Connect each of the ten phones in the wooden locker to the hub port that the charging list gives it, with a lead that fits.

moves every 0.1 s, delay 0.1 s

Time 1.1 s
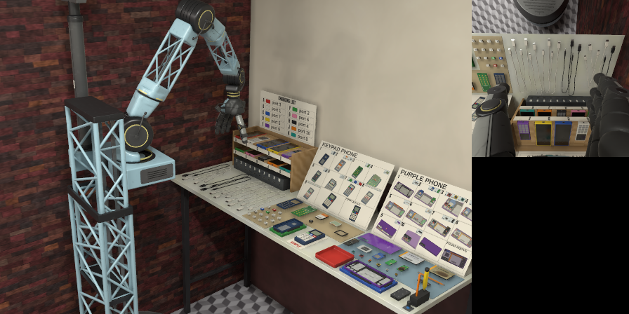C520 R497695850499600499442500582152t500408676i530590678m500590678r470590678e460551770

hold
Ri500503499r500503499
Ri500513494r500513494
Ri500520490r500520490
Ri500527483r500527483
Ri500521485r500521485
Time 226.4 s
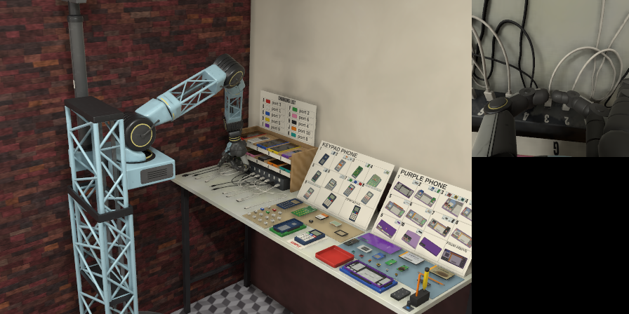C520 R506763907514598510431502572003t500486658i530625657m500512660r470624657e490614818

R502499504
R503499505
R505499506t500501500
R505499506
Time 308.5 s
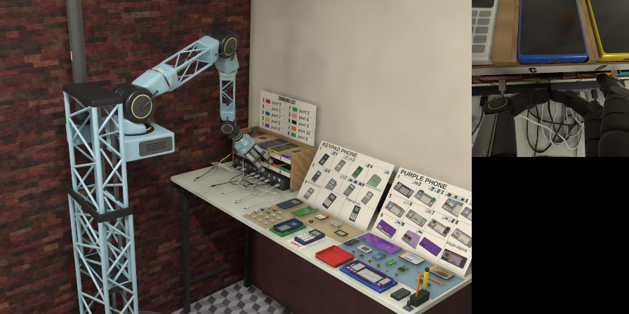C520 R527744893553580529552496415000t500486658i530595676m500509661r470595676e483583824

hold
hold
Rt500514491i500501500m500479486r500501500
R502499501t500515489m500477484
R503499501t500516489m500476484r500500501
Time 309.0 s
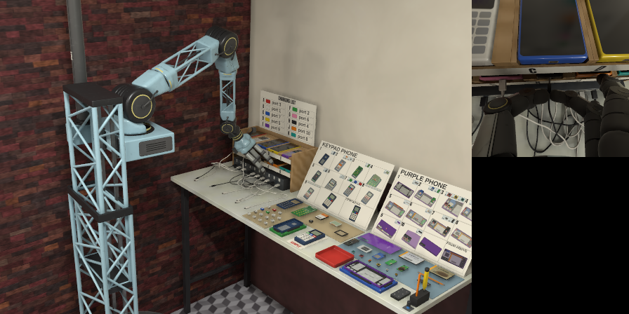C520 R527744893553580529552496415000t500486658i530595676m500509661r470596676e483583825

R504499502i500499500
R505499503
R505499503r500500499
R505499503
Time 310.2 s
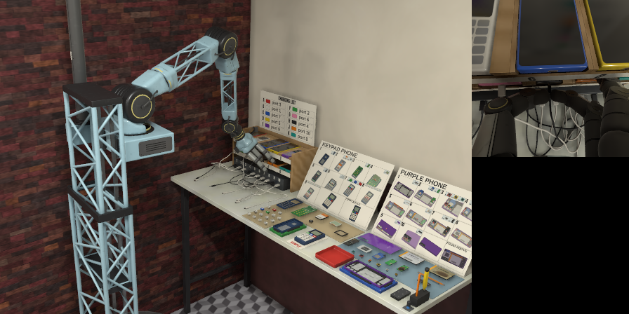C520 R529743895552580529552496415000t500487657i530595676m500510662r470595676e483584825

hold
hold
R503500502
R501500501
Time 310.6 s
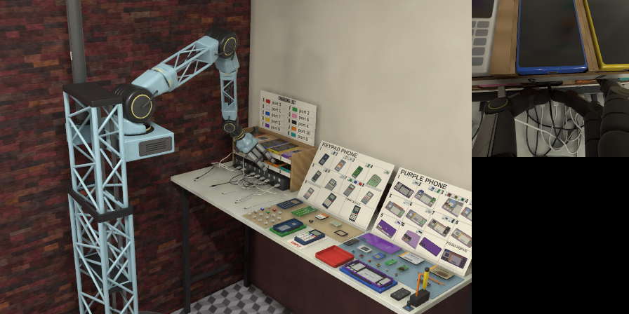C520 R530743895552580529552496415000t500487657i530595676m500510662r470595677e483584825

R501499501500502499500
R500498501500504499500
R501498501500505500500
R501498501500505500500t500514491m500474480
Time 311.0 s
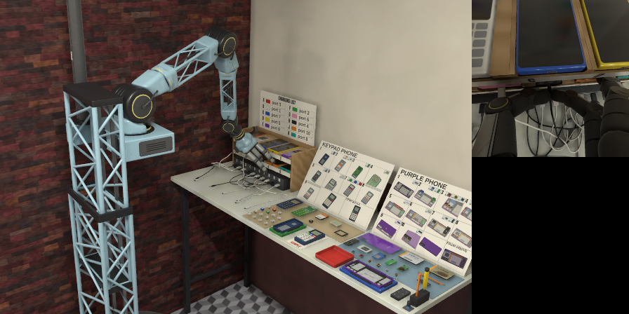C520 R530743895554580527549496413000t500488657i530595676m500510663r470595677e482584826

hold
R501499501
hold
hold
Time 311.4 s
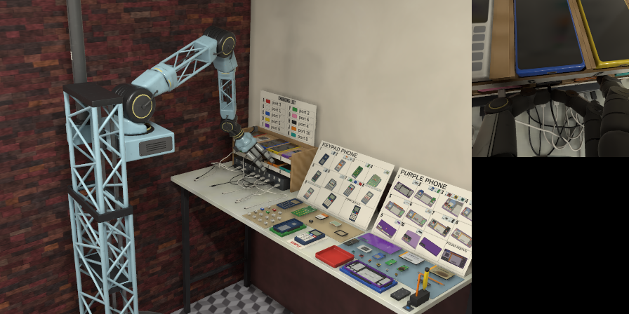C520 R529743895555580525546496411000t500488657i530595676m500510663r470595677e481584827

hold
R502499501
hold
R503498502t500513492m500473479
hold
R504498503
R500500500
hold
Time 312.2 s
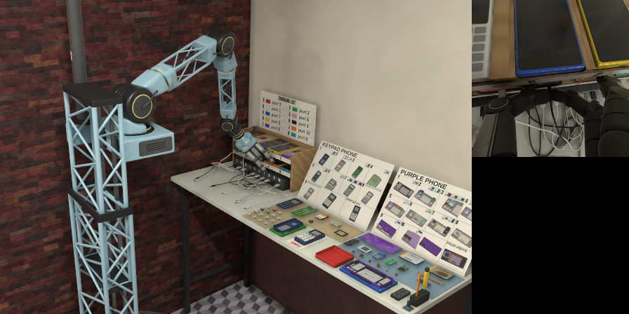C520 R530742895555580525546496411000t500488657i530595676m500510662r470595677e480584827

hold
hold
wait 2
R500499500t500511494i500497501m500476481r500498500
R501498500t500507497i500494503m500481486r500496501
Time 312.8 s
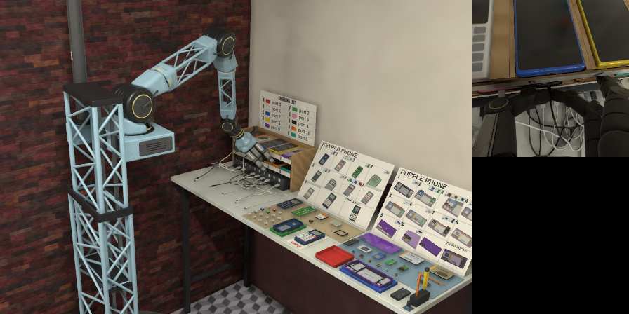C520 R530743895555580525546496411000t500488657i530594676m500510663r470594677e481584827

R502498501t500505498i500496502m500484488
R503499502i500499500r500499500
R504499503t500506497i500503499m500483487r500501500
R504499503t500508496i500504498m500480485r500502499
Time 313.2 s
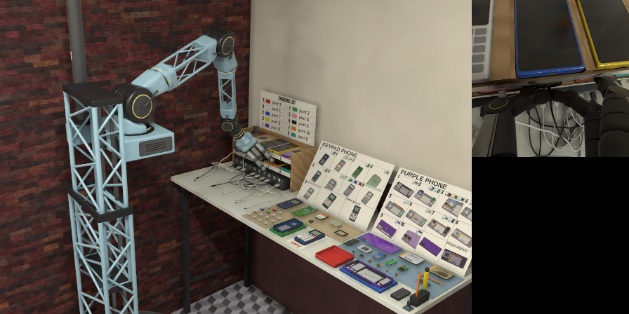C520 R530742895555580525546496411000t500487657i530591678m500510662r470592677e480584827

R505499503t500510495m500478484r500502499
R505500504t500511494m500476482r500502499
R505500504t500513493m500474480
Rt500513492m500473478
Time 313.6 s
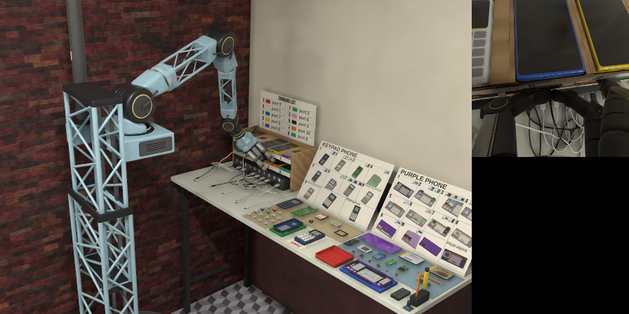C520 R531742896555580525546496411000t500487657i530594676m500510662r470594676e480584828

R504499503
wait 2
R502500501500500500500
R500500500t500510495m500478484
R499500499500500500500t500503498m500492495
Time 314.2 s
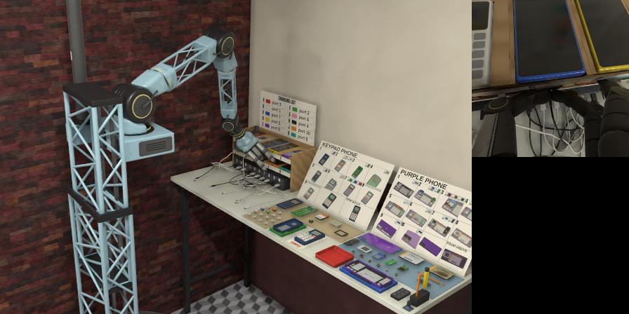C520 R531742896555580524545496411000t500487657i530594676m500509662r470594676e480584828

Rt500499500m500501500
hold
R500499500t500499500m500502500
Rt500498500m500502500
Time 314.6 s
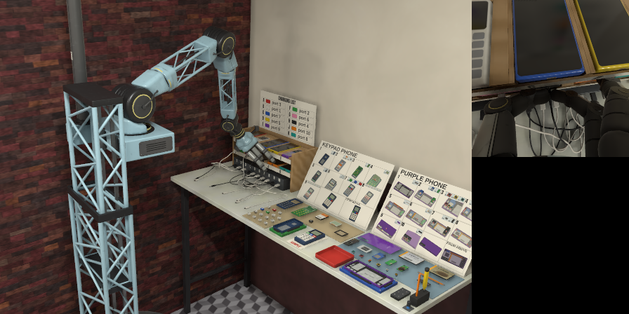C520 R531742895555580524545496411000t500487657i530594676m500510662r470594676e480584828

Rt500496500m500504500
Rt500493500i500507497m500508499r500510495
Ri500516492r500517491
Ri500526484m500504499r500517490
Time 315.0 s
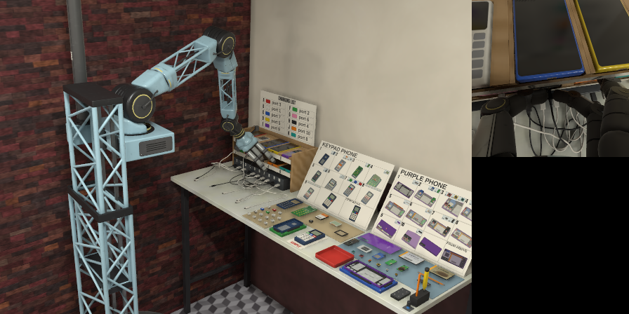C520 R531742895555580524545496411012t500481657i530601673m500517661r470603672e480584827

Rt500499500i500519488m500501499r500516489
Ri500514489r500513490
Rt500500501r500510493
R497502497498499499500i500503497r500506496
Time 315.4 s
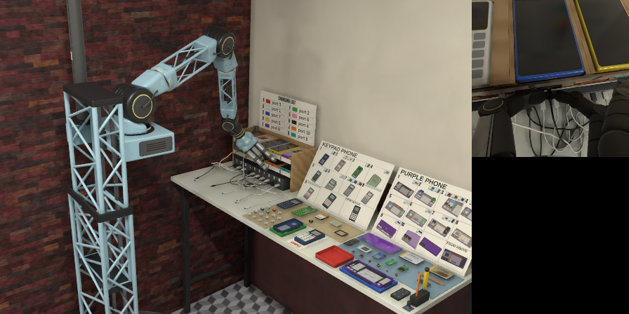C520 R531742895555580524545496411015t500480657i530620661m500518660r470621660e480584827

R494503494496498498500i500503497r500503497
R494507494495497497500i500503497
R496508496495498497500r500502498
R498507497496499498500i500503497
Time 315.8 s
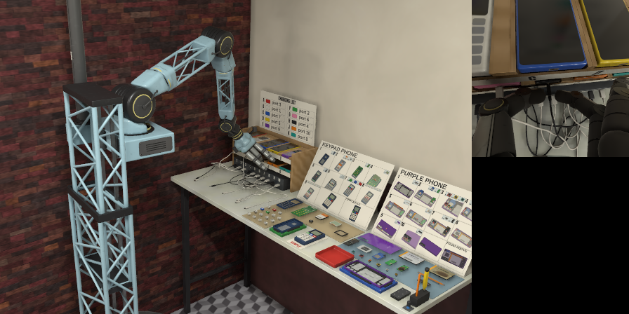C520 R529744893557579522548489413015t500480658i530618663m500518660r470620661e478585830

Ri500503497
Ri500503497
hold
Ri500505496
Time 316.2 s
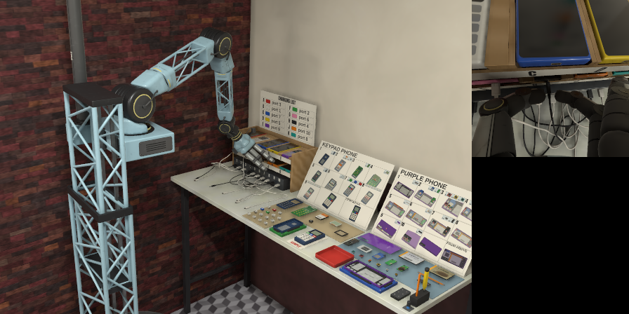C520 R529745893558579520548488413015t500480658i530616665m500518660r470623659e477585831

hold
Ri500506495
R501500500500499500500i500505496
R501501501500497500500i500504496
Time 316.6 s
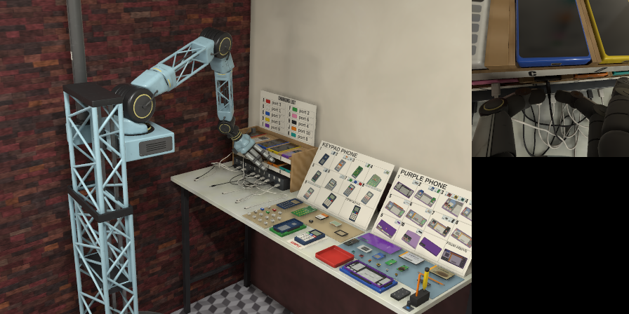C520 R529745893558579520548488413015t500480658i530621661m500518660r470623659e477585831

R501501501500496500500t500504500i500503497m500496500r500502498
Rt500505500m500495500
Rt500505500m500495500
Rt500504500m500495500
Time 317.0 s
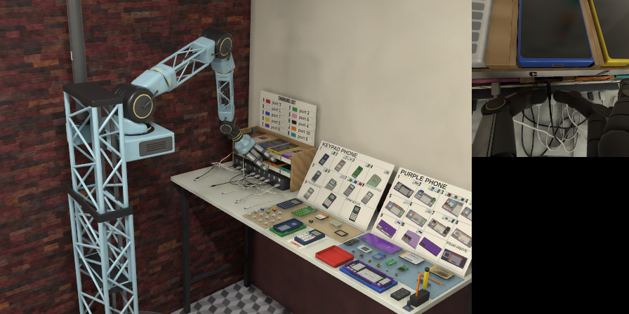C520 R529745894557579522551488415007t500484658i530624657m500514660r470622659e478585831

Rt500504500m500495500
Rt500501498m500496497r500502498
Rt500506495i500495505m500487492r500499501
Rt500512491i500493506m500480486r500496504
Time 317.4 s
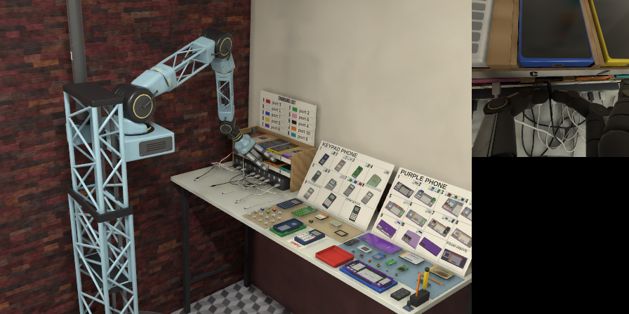C520 R529745894557579522551488415002t500485658i530624658m500511659r470621660e478585831

Rt500514491i500493506m500479486r500493506
Rt500515491i500492506m500479486r500491507
Ri500492506r500492506
Ri500492506r500494504
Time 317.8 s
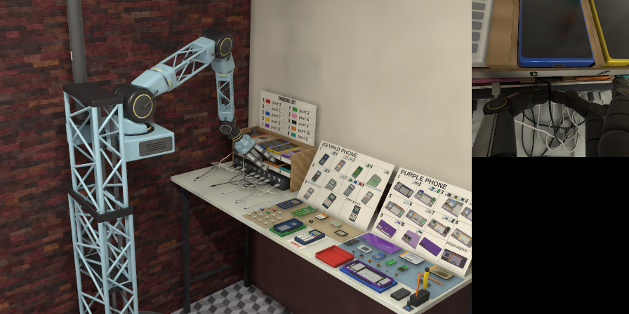C520 R529745894557579523551488415000t500486658i530614666m500509658r470612667e478586831

Ri500492505m500478486
Ri500493505r500496502
R501500500i500495503r500495503
R502500501t500515491i500496502r500494504
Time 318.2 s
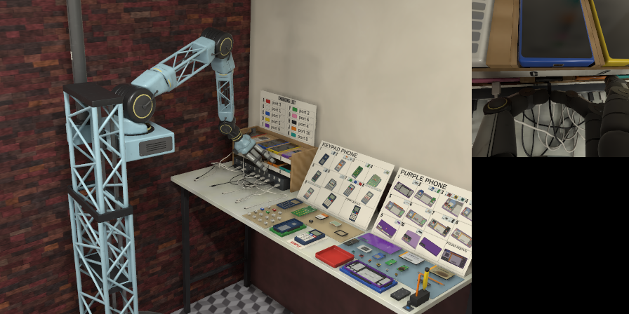C520 R529745894557579523551488415000t500486658i530606672m500509659r470606671e478586831

R503499502i500500499r500494503
R503499503i500498501r500497502
R504499503i500496502
R505499504i500494503r500498501
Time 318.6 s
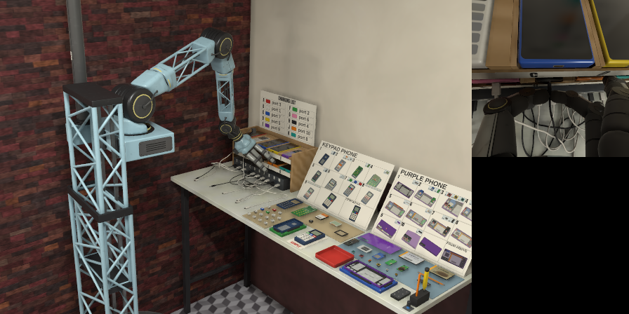C520 R529745894557579522551488415000t500486658i530602673m500509659r470602674e478586831

R506499504i500496502r500500499
R507499505i500497501r500500499
Ri500497501r500498501
Ri500497501r500495502
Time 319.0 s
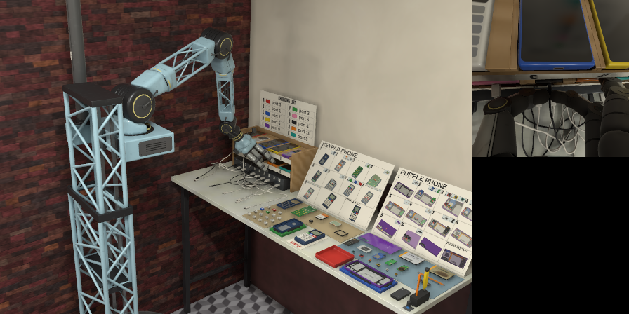C520 R530745894557579523551488415000t500486657i530597675m500510659r470601674e478586831

hold
hold
R502499501r500498501
R501500500m500478486r500499500
R500500500t500510494i500506497m500484491r500507497
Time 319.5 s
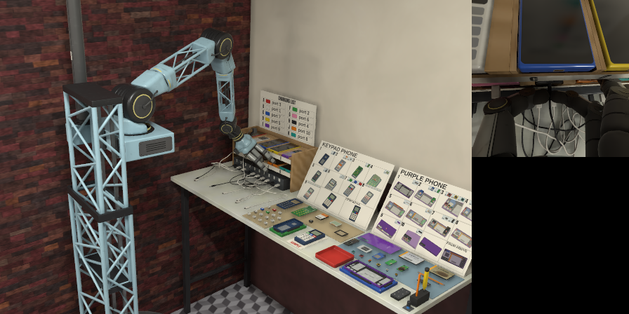C520 R530745894557579523551488415000t500486658i530596676m500509659r470595676e478586831

Rt500502498i500520488m500497498r500517491
Rt500496500i500522487m500506501r500526484
Rt500495500i500516489m500508501r500522484
Rt500495500i500512490m500508501r500513490
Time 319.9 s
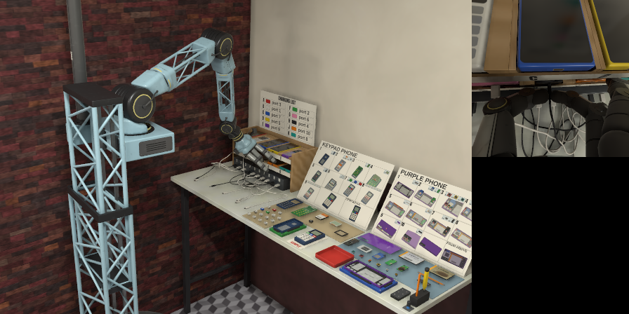C520 R530745894557579522551488415005t500484658i530615665m500513659r470616664e478586831

R500500500t500497500i500508493m500504501
Rt500499500m500501500r500505496
R499499499t500499500m500501500r500503497
R496497497t500498500
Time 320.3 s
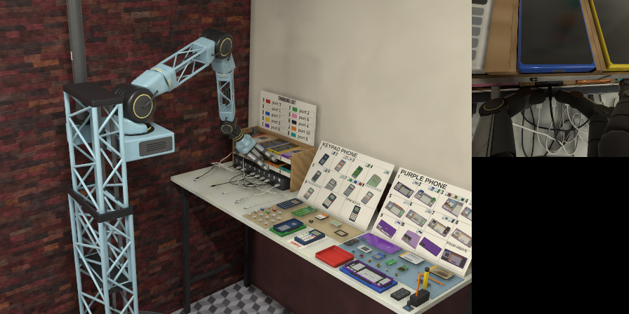C520 R530745895557579522551488415014t500480657i530624657m500518660r470624658e478586831

R491493494
R485487488m500501500
R481481479499500500500
R477476465498498500500
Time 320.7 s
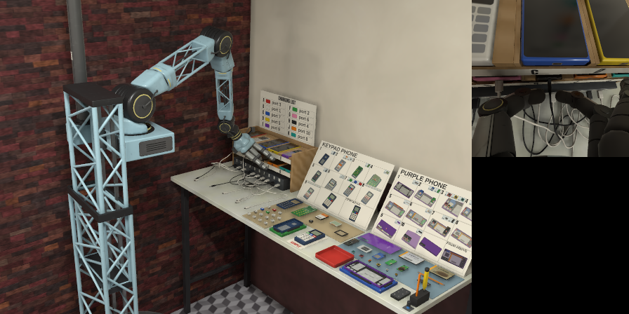C520 R526742891557579523551488415016t500479657i530624657m500519660r470625657e477580829

R476474454495495501500
R481478452487485503500
R488484458479476505500
R492490465477471506500
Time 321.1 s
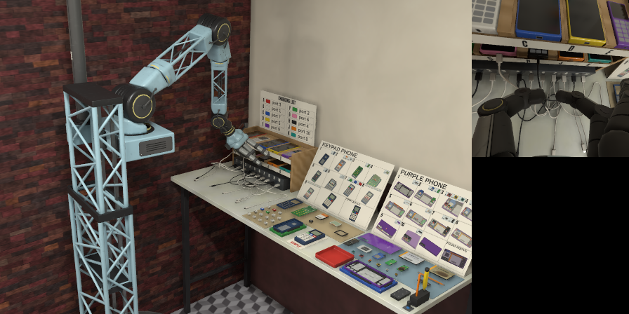C520 R518733876554582521559482421017t500479657i530624657m500519660r470625656e475568822

R494493471479471506500
R497495472481472506500
R498496471480469508500
R498497469479464510500
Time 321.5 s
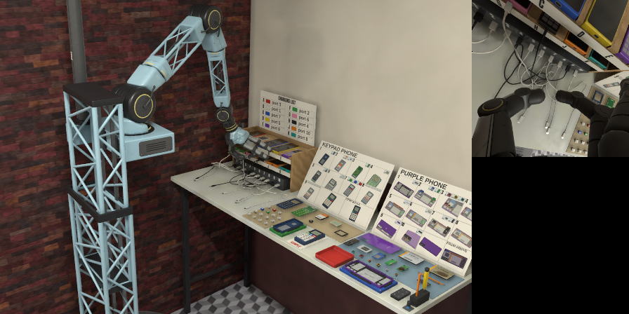C520 R514730864539591516585470457017t500479657i530624657m500519660r470625656e465558823

R498498467480459511500
R499500465481457512500
R501503465483456514500
R501505468486455515500
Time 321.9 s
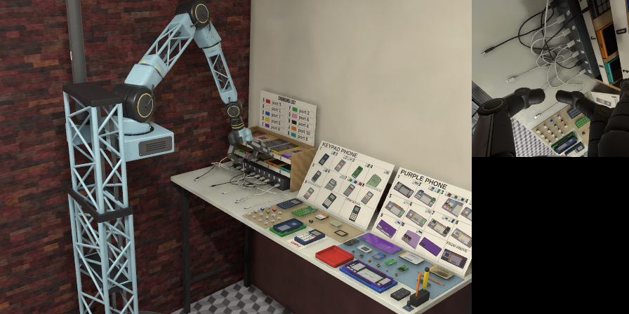C520 R513730849516598506596483523017t500479657i530624657m500519660r470625656e455557829

R501508470489455516500
R502510470491455518500
R502512472494455519500
R501514475497456520500
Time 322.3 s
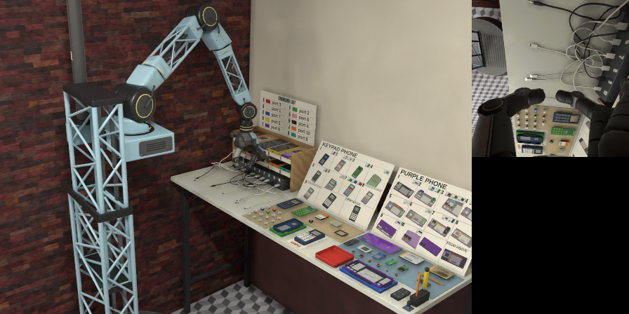C520 R512732839496600496571505571017t500479657i530624657m500519660r470625656e465560824

R501518475500457522500e547526479
R501520477502457523500e547533479
R500525480505458524500e548539478
R499529482508459525500e548545477
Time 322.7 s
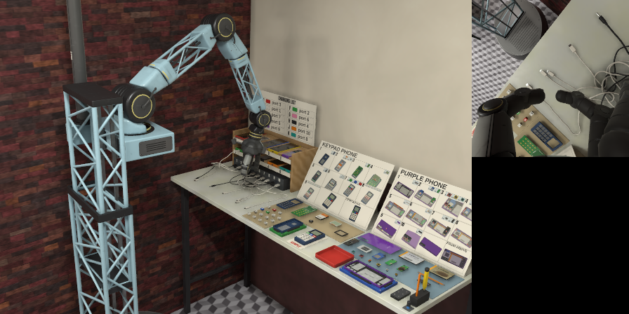C520 R511740828470594485505518598017t500479657i530624657m500519660r470625656e487573813

R499531485509463524500
R498533489510467522500
R496532494510473519500
R495531497509479517500
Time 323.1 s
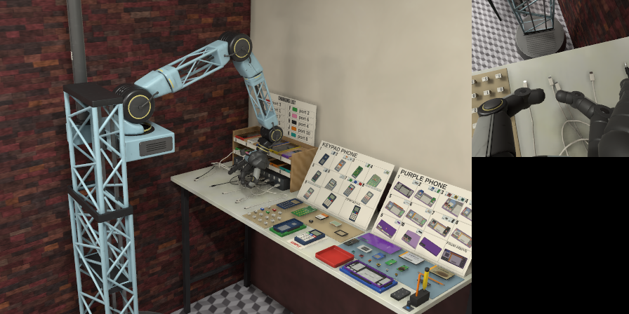C520 R510752822451584477453498588017t500479657i530624657m500519660r470625656e502593806

R497525499506486511500
R497517500503494505500
R498508501
R499504501
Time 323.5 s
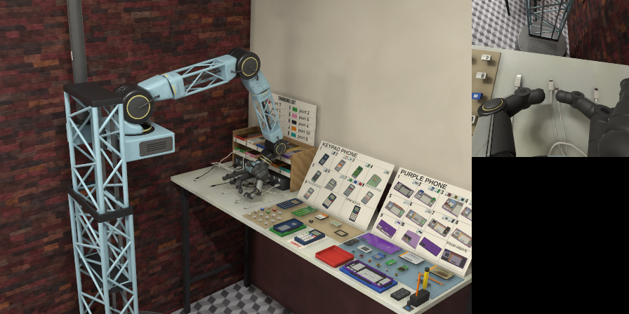C520 R508760822444579474441484579017t500479657i530624657m500519660r470625656e506603805

R500503500500500500500
R499502500
hold
R499500500
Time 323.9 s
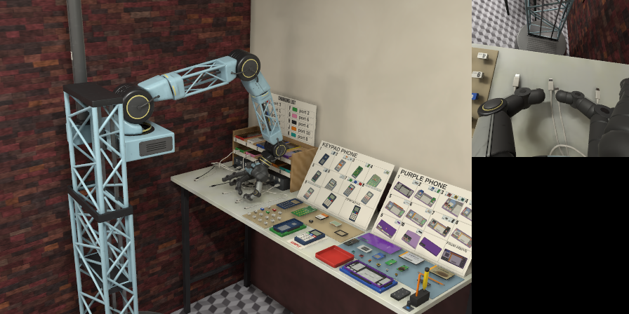C520 R508761822444579474441484579017t500479657i530624657m500519660r470625656e506604805

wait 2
R500500500
R499501500
R494507499500497500500
R490513499500494500500
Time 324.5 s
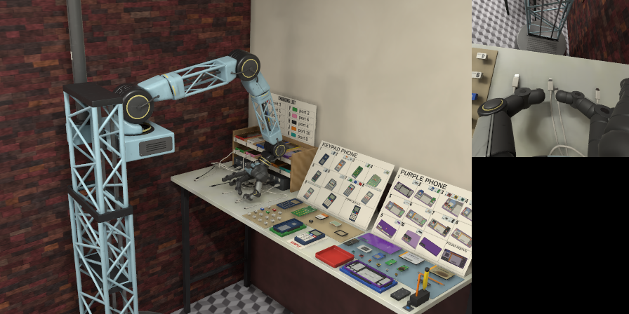C520 R508762822444579474441484579017t500479657i530624657m500519660r470625656e506605805

R491514499
R496512500
R500508499500500499500
R499506500t500502501m500498500
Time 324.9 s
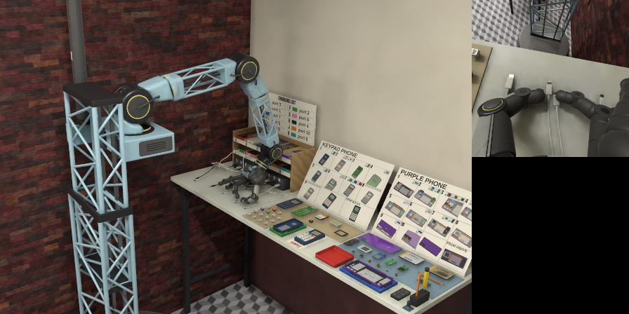C520 R505767822445579471437484576017t500479657i530624657m500519659r470625656e506608807

R500504500t500505501m500496501
hold
Rt500504500m500496501
Rt500504500
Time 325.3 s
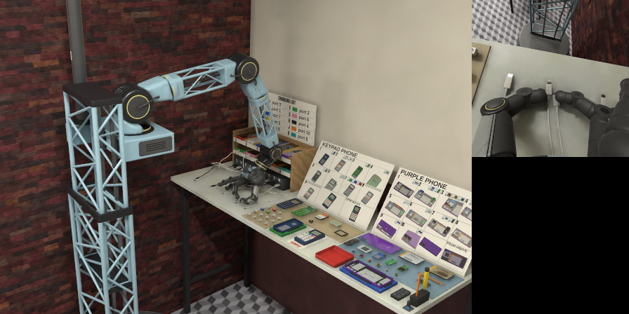C520 R505767822446579471436484575012t500483658i530624657m500518659r470625656e506608808

hold
Rt500498500
Rm500497502
Rm500497502
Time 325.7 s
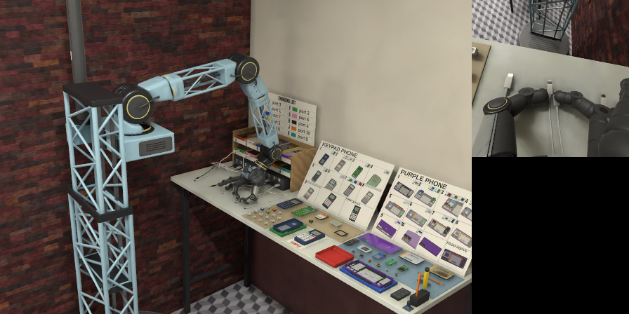C520 R505767822446579471436484575009t500484658i530624657m500516658r470625656e506608807

Rt500499500m500497502
Rm500497502
Rm500497502
Rm500498502
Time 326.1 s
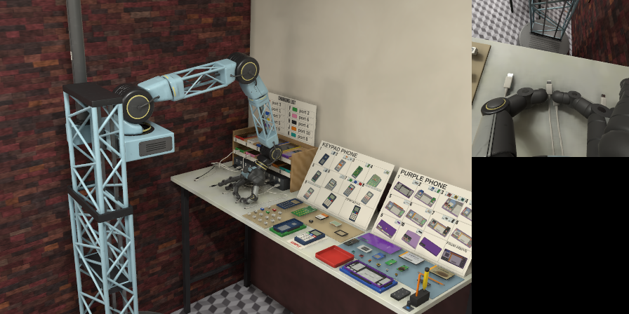C520 R505767822446579471436484575007t500483658i530624657m500513658r470625656e506608808

Rm500498502
Rm500498502
hold
Rm500498502
hold
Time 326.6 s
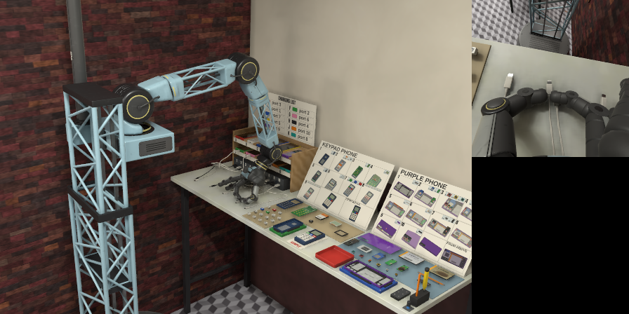C520 R505767822446579471436484576002t500483658i530624657m500508657r470625656e506608808

Rm500498503
Rt500502499i500499501m500501501r500498502
Rt500503499i500496504m500499500r500494505
Ri500494505r500493506
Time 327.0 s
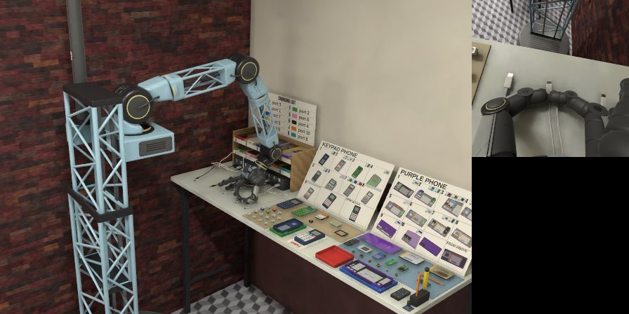C520 R505767822446579471436484575001t500483657i530624657m500508657r470624657e506608808

Rt500503499i500492506r500492506
Rt500503499i500492506m500498501r500492506
Rt500503499i500493505m500497501r500492506
Rt500504498i500493505m500497500r500492506
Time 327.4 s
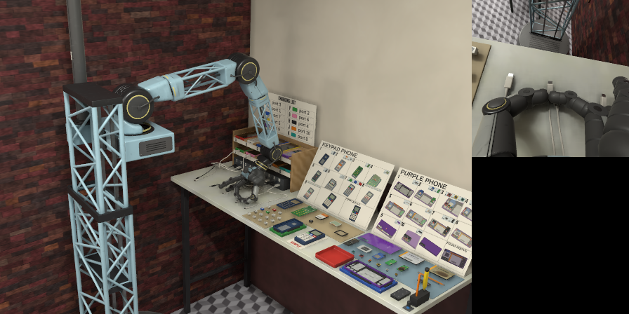C520 R505767822446579471436484575000t500485657i530614665m500506657r470618662e506608807

R498503499i500492505m500497499
R498502497t500505498i500492505m500496499r500492506
R496502495t500505498i500492505m500495499
R495501494t500505498i500492504
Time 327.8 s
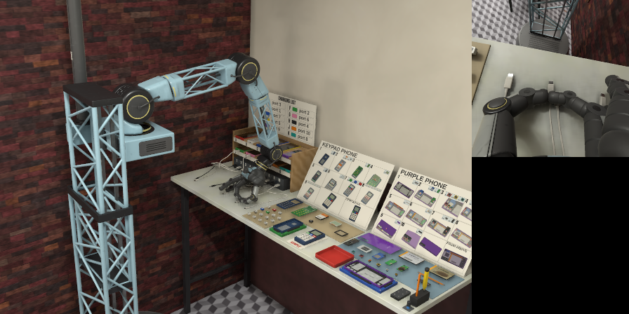C520 R505767822446579472437483576000t500486657i530606670m500505657r470617663e506608807

R494502493t500505498i500492504
R494502492i500494503m500495498r500492506
R494502492t500505498i500496502m500494498
R495502494i500497502
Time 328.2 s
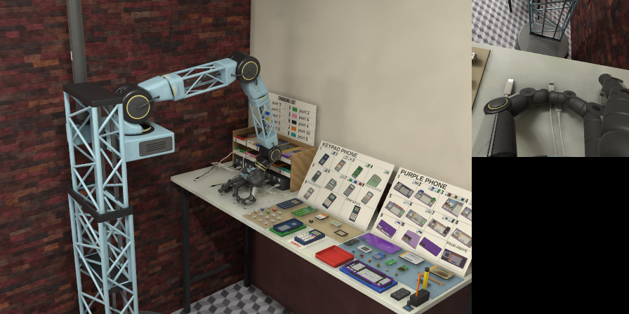C520 R503767819446579472437483576000t500487657i530597675m500505657r470616664e506607806

hold
Rt500505497
R500500500500500500500
hold
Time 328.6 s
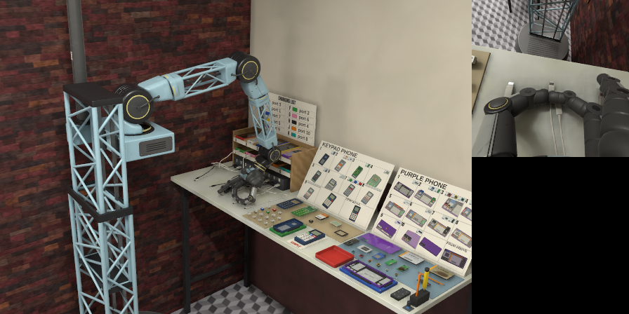C520 R502767819445579473437482576000t500487657i530595676m500505657r470615665e507606805

Rt500506497r500492505
Rr500492505
hold
R500500499t500505497i500501499r500495503
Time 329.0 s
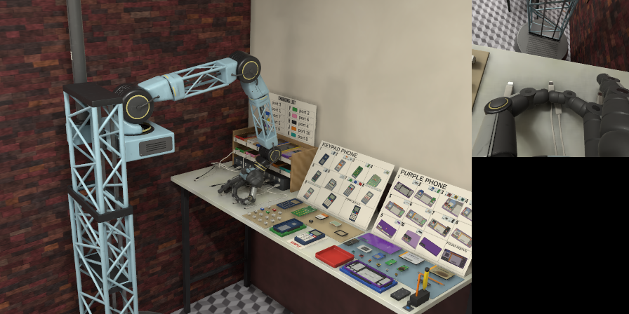C520 R502767819445579474437482576000t500487657i530595676m500505658r470613667e507606804

R500498499t500502498i500511494m500499499r500500501
R500495500498500499500t500500499i500521487m500504502r500505496
R501491503495500497500t500495500i500522486m500510502
R501490505494500497500t500492501i500516489m500512502r500511491
